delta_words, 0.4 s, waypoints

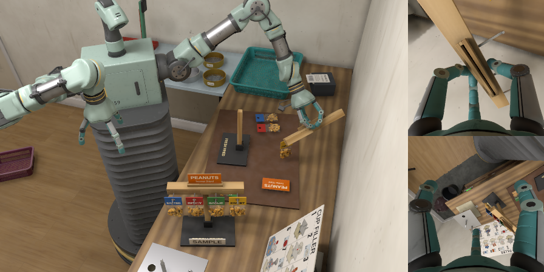R -349 767 852, 0 100 0, 98 0 20, 142, tips 0 -82 147, 71 41 147, -71 41 147. L 385 971 1094, 40 74 -54, -12 63 77, 24, tips 0 31 147, 9 -12 141, -8 -12 141. Base. Camera 1950, -4 68 74, 100 5 0

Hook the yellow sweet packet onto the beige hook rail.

R right 0 L left 42 down 5 away 51 cw 25 close 15t500482493i497508497m504509496 B500500500
